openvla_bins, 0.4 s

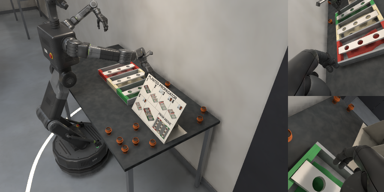R 44 -142 1977, -2 81 59, 63 46 -62, 69, tips 15 5 124, 24 89 125, 6 88 125, -10 40 66, -22 39 59. L -389 -625 2261, -1 81 58, -78 -37 50, 72, tips 15 -3 124, 24 -90 126, 6 -90 125, -10 -40 66, -21 -39 60. Base. Camera 1157, 1 -81 -59

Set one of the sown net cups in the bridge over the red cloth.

128 128 129 128 129 128 184 128 128 128 128 128 128 128 128 128 128 128 128 128 128 128 128 128 128 128 128 128 190 128 128 128 128 128 128 128 128 128 128 128 128 128 128 128 149 102 139
